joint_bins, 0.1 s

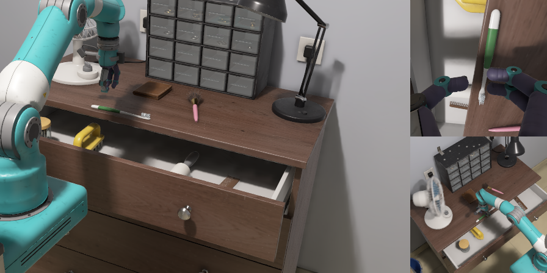R joints -10 50 57 -25 87 -28, 561 85 924, 0 0 -100, 98 21 0, 18, tips 0 -18 106, 10 15 108, -10 15 108. Torso joints 522. Camera -600 -616 1463, 85 29 -44, 36 -93 8

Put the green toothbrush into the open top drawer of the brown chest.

128 136 118 126 132 133 58 128 128 128 128 128 128 128 128 128 128
